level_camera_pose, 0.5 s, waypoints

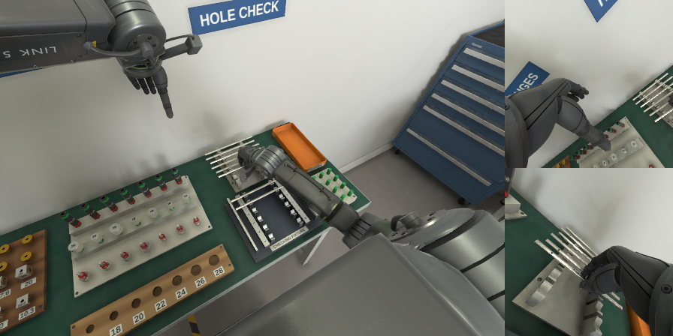R -27 606 489, -11 97 19, -48 -22 85, 3, tips 12 31 105, 20 47 105, 5 47 106, -8 34 53, -18 33 48. L -187 278 401, 0 100 0, 48 0 -88, 81, tips 13 10 103, 18 -89 104, 3 -90 105, -11 -90 102, -24 -88 86. Base. Head -29 52. Camera 1476, 0 79 62, 100 0 0
R493652372489597519452478585003t500500500i500500500m500500500r500500500l500500500 L453570350500600500548500412081t500500500i500500500m500500500r500500500l500500500 B500500500 E500500

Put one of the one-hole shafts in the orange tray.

R503644377495599514471485594000t500504499i500498500m500499500 B500501500
